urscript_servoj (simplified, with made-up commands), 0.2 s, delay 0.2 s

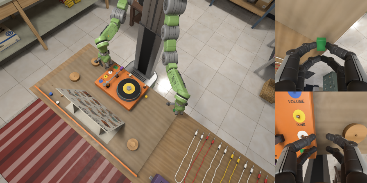R joints -20 -16 75 40 137 124 -114, 481 -49 104, 0 0 -100, 1 -100 0, 23, tips 18 -20 147, 18 19 147, -18 20 146, -18 -19 147. L joints 46 25 13 64 124 122 123, 403 618 79, -13 20 -97, -83 -55 0, 16, tips 19 16 146, 18 -16 146, -18 -5 143, -18 5 143. Torso joints 830. Base. Camera 931 517 1114, -39 -20 -90, -62 78 10
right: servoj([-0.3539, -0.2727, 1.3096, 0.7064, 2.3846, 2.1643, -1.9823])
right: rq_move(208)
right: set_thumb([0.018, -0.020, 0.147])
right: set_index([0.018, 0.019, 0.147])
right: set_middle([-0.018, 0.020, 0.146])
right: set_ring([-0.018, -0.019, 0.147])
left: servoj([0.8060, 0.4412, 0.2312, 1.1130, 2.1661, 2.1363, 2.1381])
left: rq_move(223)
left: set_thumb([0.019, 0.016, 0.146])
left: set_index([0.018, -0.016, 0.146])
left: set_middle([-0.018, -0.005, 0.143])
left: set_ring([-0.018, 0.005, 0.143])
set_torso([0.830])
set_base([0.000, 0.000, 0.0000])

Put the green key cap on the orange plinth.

right: servoj([-0.3541, -0.2737, 1.3101, 0.7072, 2.3848, 2.1643, -1.9821])
right: set_index([0.018, 0.020, 0.147])
left: servoj([0.7612, 0.4057, 0.2828, 1.1517, 2.1903, 2.1449, 1.8996])
left: rq_move(253)
left: set_thumb([0.019, -0.004, 0.137])
left: set_index([0.018, 0.012, 0.133])
left: set_middle([-0.018, 0.012, 0.133])
left: set_ring([-0.018, -0.011, 0.134])
set_base([0.000, 0.000, 0.0003])
